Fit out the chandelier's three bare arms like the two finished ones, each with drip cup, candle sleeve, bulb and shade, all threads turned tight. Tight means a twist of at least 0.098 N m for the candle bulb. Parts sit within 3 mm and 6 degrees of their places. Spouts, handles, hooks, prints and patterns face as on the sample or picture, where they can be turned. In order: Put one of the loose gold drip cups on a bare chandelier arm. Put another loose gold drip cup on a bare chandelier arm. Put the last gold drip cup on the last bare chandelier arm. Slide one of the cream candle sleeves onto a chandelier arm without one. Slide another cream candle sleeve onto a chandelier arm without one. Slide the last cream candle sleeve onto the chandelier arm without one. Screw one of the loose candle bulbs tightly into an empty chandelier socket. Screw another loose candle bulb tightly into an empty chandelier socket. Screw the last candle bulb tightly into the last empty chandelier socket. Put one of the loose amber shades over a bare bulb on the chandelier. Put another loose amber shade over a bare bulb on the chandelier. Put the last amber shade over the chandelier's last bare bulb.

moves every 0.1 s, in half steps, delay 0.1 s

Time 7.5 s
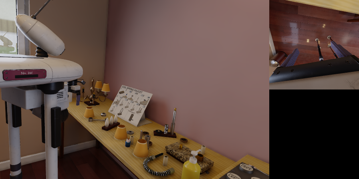C511 R398588551501600500586499449110e323549504

hold
R500494500
R500480500e500482500
R500464500e500464500
R500456500e500452500
R500462500e500458500
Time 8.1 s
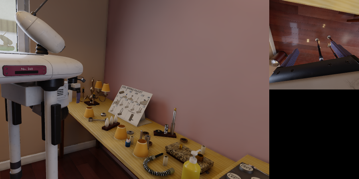C511 R398583551501600500586499449110e323545504

R500474500e500470500
hold
R500498500
hold
hold
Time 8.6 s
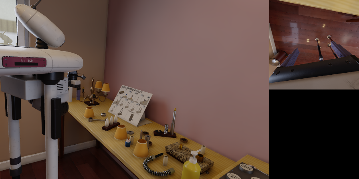C511 R398579551501600500586499449110e323539504

hold
R509504510500500500460
R523508520500500500460
R542518538500500500460
R559526552
R573532566500498500470
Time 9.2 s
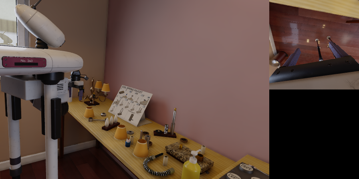C511 R404581556501600500586499449091e326538509

R580534575e560518605
R586536579502498499500e564530606
R586538579e572526598
R588538579e577514584
R587536577e581512576
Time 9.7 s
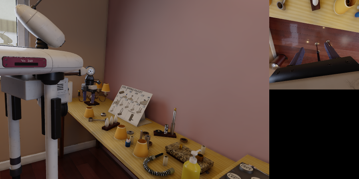C511 R424590575500600499586500450068e341541534

R588536579502498499500e583514570
R586536579
R586538579501498498500
R588538579
R588538579
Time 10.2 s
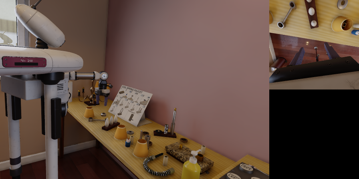C511 R445600594500600499587500451068e363545551

R586536579
R580534575502498499500
R571530565
R551522547
R532514532
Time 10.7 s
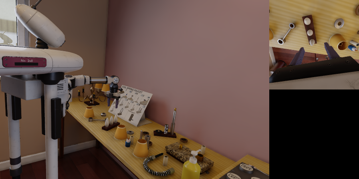C511 R465609612500600499587500451068e388552561

R515506516
R506502507
hold
hold
B501500499
B506502491
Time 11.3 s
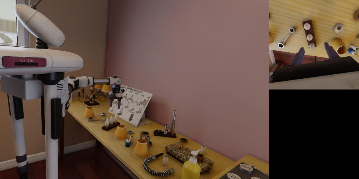C511 R468610615500600500587500451068e394554562

B516505477
B529509459
B541511444
B548513434
B552514429
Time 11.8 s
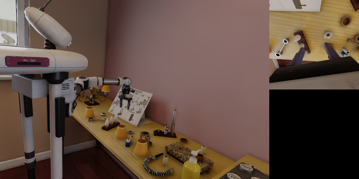C511 R494610614500600500581500441068e410554569

B551514429
B548512433
B541510443
B531508457
B518506474
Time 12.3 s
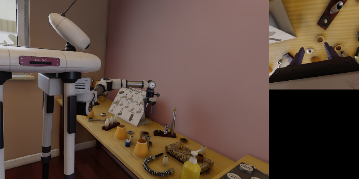C511 R542610605500600500566500424068e452554580

hold
hold
hold
hold
hold
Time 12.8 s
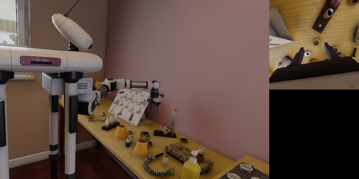C511 R547610602500600500563500423068e460554581

hold
hold
R497512497
R491528492
R483554486
R476574482
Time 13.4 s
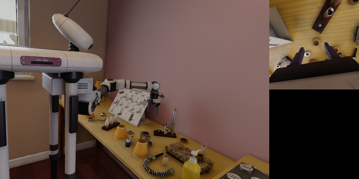C511 R547612602500600500563500423068e459555582

R470596475500498500500
R469604474
R469602474
R472588477
R480564481
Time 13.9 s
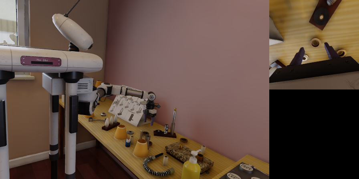C511 R540635596500600500564500423068e451565585

R486542489
R493520496
R498508499
hold
hold
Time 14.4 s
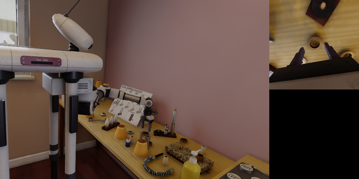C511 R537645593500600500564500423068e448569585

R499506498
R501516498
R501530498
R501538498502500499500
R499538498
R499534498
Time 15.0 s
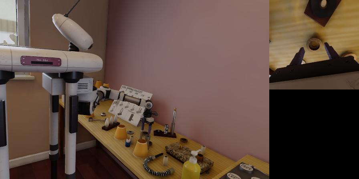C511 R537650593500600501564500423068e448572585

R500522500
R500514500
hold
hold
hold
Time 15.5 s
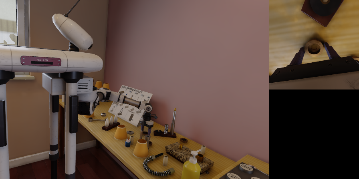C511 R537655592500600501564501423068e449574585

R500500500500500500497
hold
hold
R500500500501500502497
hold
R502500499500500500497
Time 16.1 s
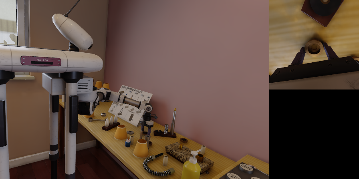C511 R537655592500600501564501423062e449574585

hold
R500500500500500500497
hold
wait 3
R500490500
R500476500
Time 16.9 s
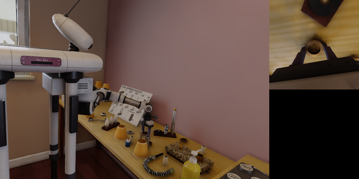C511 R537655592500600501564501423058e449574585

R500450500
R500430500
R499408498
R498398499
R499392498
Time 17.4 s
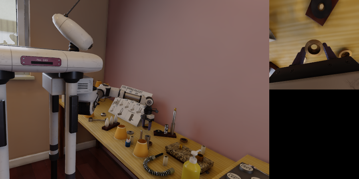C511 R537639592500600501564501423058e448567585

R500392500
R500392500
R500394500
R499404498
R499418498
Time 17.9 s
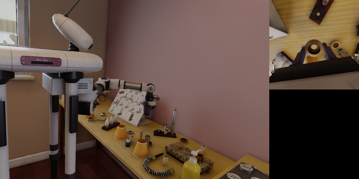C511 R537612592500600501564501423058e447554584

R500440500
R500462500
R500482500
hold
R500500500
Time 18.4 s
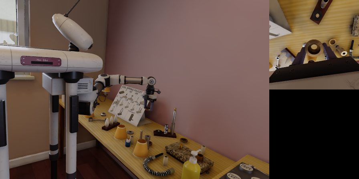C511 R537601592500600501564501423058e447547582

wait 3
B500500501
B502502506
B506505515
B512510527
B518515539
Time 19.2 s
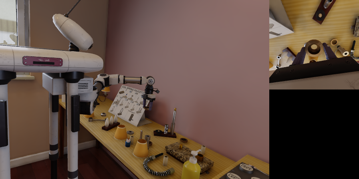C511 R534601597500600501566501425058e445547584

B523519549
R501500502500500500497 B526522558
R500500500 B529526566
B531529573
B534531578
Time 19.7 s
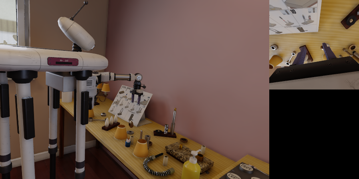C511 R508601639499600502579501439056e425547607

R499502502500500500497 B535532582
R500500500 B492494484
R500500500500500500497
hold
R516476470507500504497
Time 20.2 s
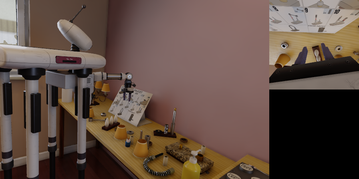C511 R496601652500600500582500443048e410548620

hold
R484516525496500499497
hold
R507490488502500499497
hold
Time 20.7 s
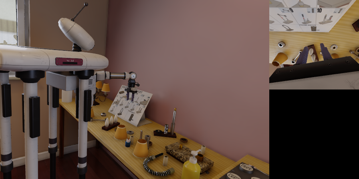C511 R499600648499600502582502443039e415547615

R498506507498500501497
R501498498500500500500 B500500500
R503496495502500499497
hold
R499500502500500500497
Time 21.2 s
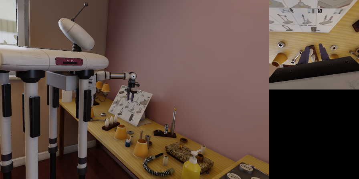C511 R499601649499600502582502443033e415547615

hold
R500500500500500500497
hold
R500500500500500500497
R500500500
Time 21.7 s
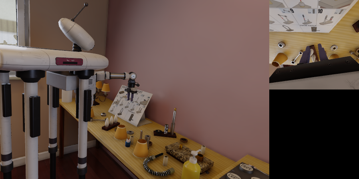C511 R499601649499600502582502443024e415547615

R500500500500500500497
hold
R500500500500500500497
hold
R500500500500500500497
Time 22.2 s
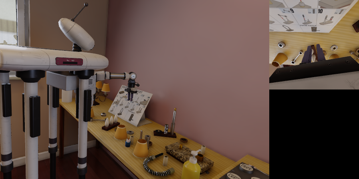C511 R499601649499600502582502443018e415547615

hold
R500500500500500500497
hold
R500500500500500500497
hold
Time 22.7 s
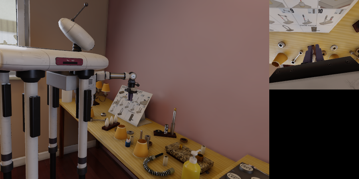C511 R499601649499600502582502443007e415547615

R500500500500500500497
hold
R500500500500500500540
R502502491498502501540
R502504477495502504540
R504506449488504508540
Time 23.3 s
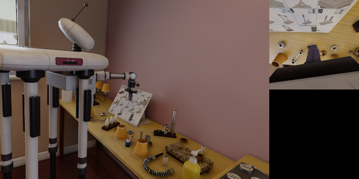C511 R499601649499600502582501443002e415547615

R504510422481508514540
R505514396476512517540
R507516381473512522528
R507516375471512523500
R509516372470512525500
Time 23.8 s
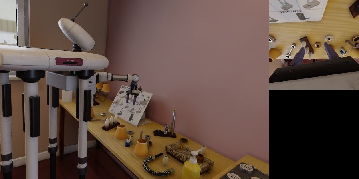C511 R500603629487598486578501437073e420548616

R507514375472514525500e551506502
R507514375472514525500e557488496
R507512381474512524500e558488493
R505510390476510524500e557504496
R504508413480508518500e548516499
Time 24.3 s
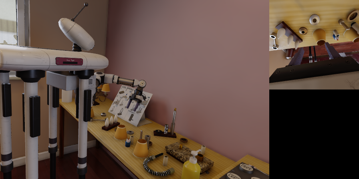C511 R502607597465587467570501428073e433548616

R503506441487506512500
R501504468493502506500
R500502487497502503500
R499500498
hold
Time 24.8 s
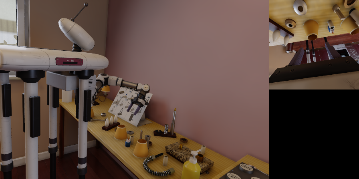C511 R503608584454580460566501425073e440551616

hold
hold
B501502499
B502506497
B504512494
B506518492
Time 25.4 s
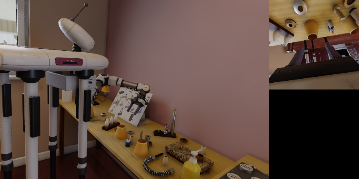C511 R503608584454580460566500425073e440551616

B508523490
B509526488
B510530486
B512534485
B513538483
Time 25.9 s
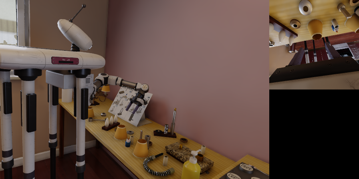C511 R500608590453580462563500422073e439551624

B515540482
B515543480
B516544480
B516546479
B517547479
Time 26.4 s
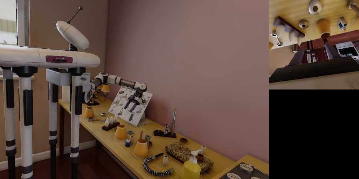C511 R495608601450580465558500419073e436551639

B517547479
B517546479
B516546479
B516545480
B515543481
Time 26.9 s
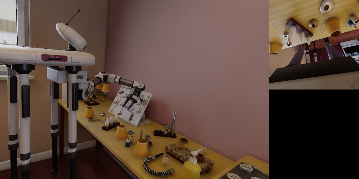C511 R491608614448580469552500415073e434551656

B514540482
B513537483
B512534484
B511530486
B509526488
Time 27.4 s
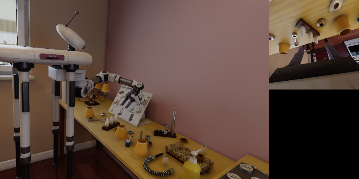C511 R487608625446580472547500411073e434551671

B508522490
B506517492
B504512495
B502507497
hold
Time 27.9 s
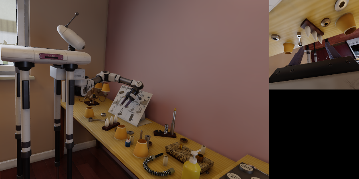C511 R486608631445580474544500410073e434551679

hold
hold
R497506490499500502500
R494512481499502504500
R491524463496504507500
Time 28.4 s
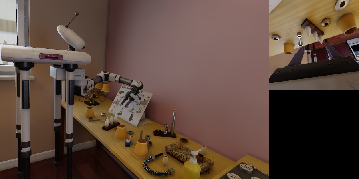C511 R486608631445579474543500410073e434551679

R490532445495504510500
R486542429494504514500
R483550420492506517500
R482558418492506517500e552544477
R484564423492506517500
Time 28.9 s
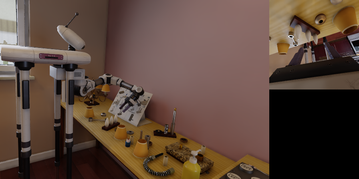C511 R483617616436572473540501408073e442558676

R486570437492504517500
R488578451492504517500
R493578469494504514500
R495570483493506512500
R498552494496504509500e516534485
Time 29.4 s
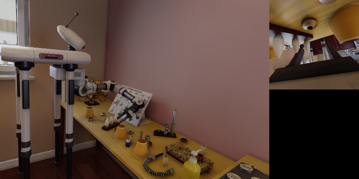C511 R479635601425560472535500406073e453573670

R499534498498502507500
R500516500
R500506500
hold
hold
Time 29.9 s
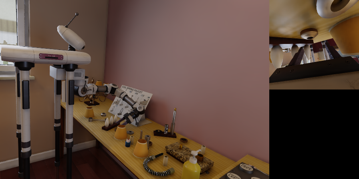C511 R479643601422556472533500406073e456579668

R501506502
R499516504
R498528507
R498536507
R500538506
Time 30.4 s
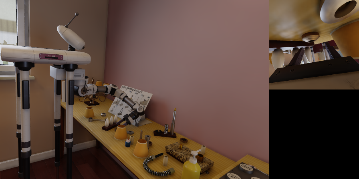C511 R478647602422556472533500406073e456581668

R501534502
R500528500
R500522500
R500514500
R500508500
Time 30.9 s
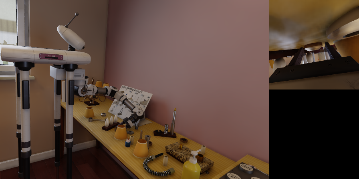C511 R478654602421555472533500406073e456585667

hold
hold
R500506500
R500504500
R500502500
R500500500501500498495
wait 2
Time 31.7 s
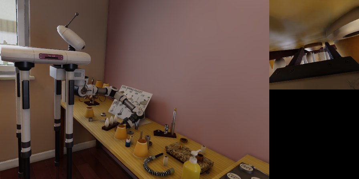C511 R478654602422556472533500406073e456586667

hold
hold
R500500500500500500495
hold
R500500500500500500495
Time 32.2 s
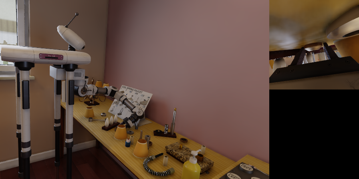C511 R478654602422556473533500406063e456585667

hold
R500500500500500500495
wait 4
R500488500
R500472500
R500446500e498466507
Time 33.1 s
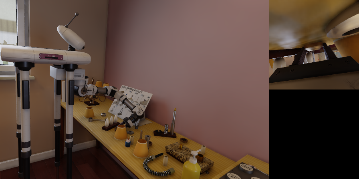C511 R478653602422556473533500406058e456585667

R498426501e495456510
R498414501e495446510
R498416501
R500434500
R500454500503498503500
